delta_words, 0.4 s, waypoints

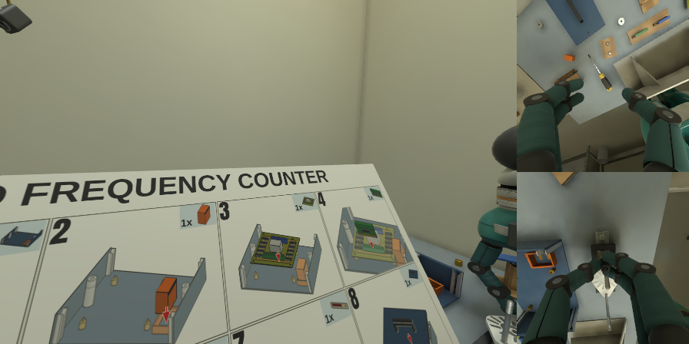R 384 225 228, 2 100 -4, 36 -4 -93, 0, tips 0 -10 145, 12 7 147, -12 6 146. L -295 -38 145, -1 100 0, 97 1 -22, 55, tips 0 37 145, 12 -36 147, -12 -36 147. Base. Camera 279, 0 11 99, 100 0 0

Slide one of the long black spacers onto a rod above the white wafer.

R up 3 tipaway 1 open 11t500494500i500508500m500509500 L tipaway 0 close 1t500500500i500500500m500500500 B500500500
